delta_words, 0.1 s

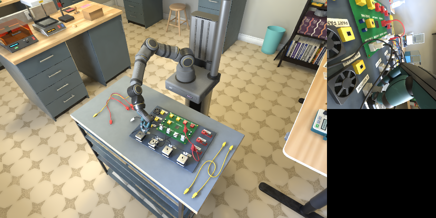R -150 857 647, -29 85 -44, 82 -1 -57, 4, tips 12 30 104, 12 55 106, 5 38 53. Base. Camera 1758, -4 73 68, 100 5 0

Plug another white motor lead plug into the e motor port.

R near 1 tipaway 8 tipright 6 close 4t502516494i503482494m500500500 B500500500
